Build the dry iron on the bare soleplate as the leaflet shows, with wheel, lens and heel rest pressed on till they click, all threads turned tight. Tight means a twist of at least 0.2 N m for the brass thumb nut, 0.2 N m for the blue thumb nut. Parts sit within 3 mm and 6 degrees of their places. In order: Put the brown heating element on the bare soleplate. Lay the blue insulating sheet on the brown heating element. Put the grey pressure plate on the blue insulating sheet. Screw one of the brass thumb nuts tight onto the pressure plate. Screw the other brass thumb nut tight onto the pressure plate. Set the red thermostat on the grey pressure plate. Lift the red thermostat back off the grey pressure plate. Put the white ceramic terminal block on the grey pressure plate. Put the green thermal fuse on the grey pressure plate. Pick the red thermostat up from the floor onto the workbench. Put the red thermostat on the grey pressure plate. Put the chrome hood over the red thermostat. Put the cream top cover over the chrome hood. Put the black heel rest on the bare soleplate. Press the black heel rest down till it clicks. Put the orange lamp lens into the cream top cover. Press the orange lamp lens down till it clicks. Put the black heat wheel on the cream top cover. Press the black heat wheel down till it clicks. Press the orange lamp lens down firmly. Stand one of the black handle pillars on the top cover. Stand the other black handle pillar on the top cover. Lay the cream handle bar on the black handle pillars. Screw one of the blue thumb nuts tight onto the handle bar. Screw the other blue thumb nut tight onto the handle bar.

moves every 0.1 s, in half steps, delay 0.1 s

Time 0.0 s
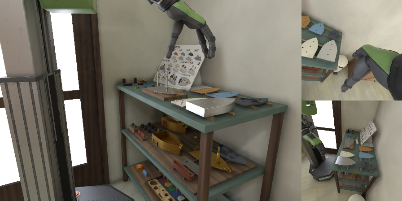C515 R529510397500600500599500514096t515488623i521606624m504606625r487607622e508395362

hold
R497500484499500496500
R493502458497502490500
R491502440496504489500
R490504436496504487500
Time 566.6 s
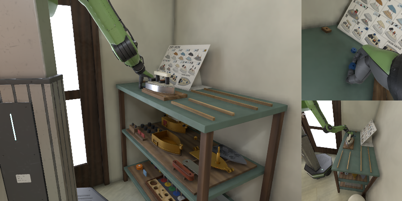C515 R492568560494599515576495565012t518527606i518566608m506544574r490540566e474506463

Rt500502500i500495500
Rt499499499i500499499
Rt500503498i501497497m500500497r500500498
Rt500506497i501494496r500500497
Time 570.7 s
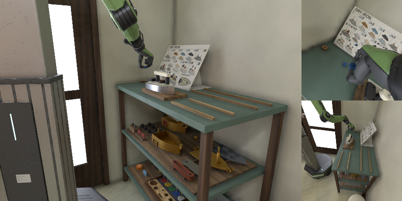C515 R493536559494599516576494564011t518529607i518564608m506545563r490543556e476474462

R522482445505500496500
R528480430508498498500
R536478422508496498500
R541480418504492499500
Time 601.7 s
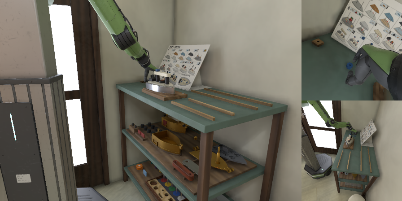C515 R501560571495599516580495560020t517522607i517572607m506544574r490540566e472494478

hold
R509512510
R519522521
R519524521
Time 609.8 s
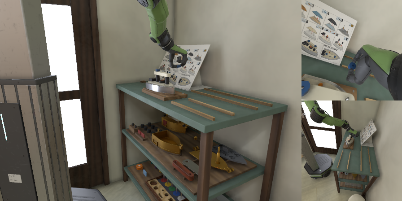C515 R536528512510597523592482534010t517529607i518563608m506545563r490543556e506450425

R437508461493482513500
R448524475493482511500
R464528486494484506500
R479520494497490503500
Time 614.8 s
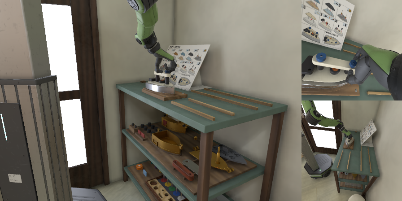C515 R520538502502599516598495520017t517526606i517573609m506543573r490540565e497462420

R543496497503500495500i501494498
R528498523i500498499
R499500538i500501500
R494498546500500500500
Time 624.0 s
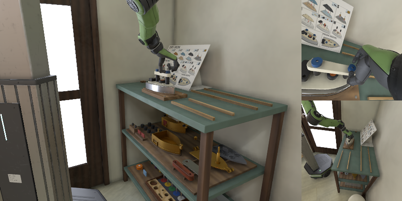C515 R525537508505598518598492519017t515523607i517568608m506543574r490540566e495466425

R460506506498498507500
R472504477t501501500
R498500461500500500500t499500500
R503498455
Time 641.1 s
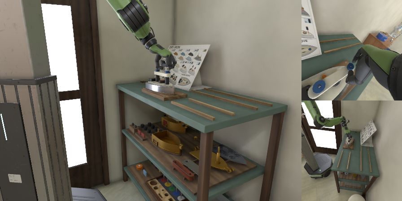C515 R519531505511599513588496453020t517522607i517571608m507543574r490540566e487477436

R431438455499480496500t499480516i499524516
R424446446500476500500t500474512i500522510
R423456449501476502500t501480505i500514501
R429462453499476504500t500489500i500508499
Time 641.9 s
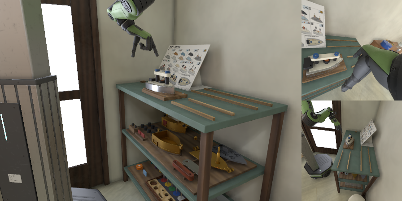C515 R493512488506599515598498479072t515487623i515606624m507543574r490540566e491466417

R498502501
R501502502500500500500
hold
hold
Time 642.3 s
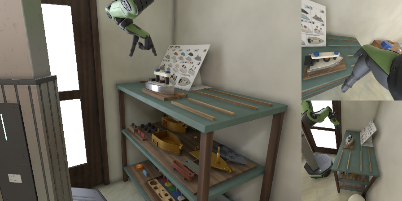C515 R492512488505599515598498479072t515488623i515606624m507543574r490540566e491466417

hold
hold
hold
hold
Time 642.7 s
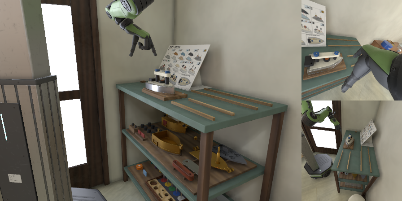C515 R493512488505599515598498479072t515488623i515606624m507543574r490540566e491466417

hold
hold
hold
hold
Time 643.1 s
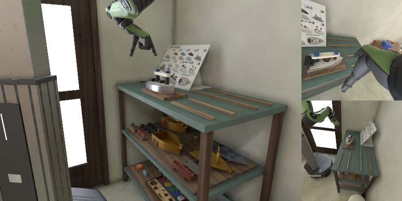C515 R493512488505599515598498479072t515488623i515606624m507543574r490540566e491466417

done
